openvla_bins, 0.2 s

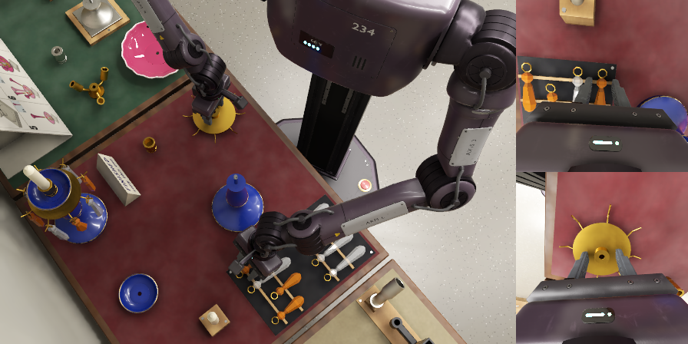R -115 -157 1487, -1 33 94, -46 84 -30, 50. L -27 228 1360, -28 50 82, -62 -74 25, 36. Base. Camera 1387, 2 -33 -95

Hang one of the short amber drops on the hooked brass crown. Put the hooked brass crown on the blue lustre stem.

128 128 128 128 128 128 117 128 129 128 128 128 128 84 128 128 128
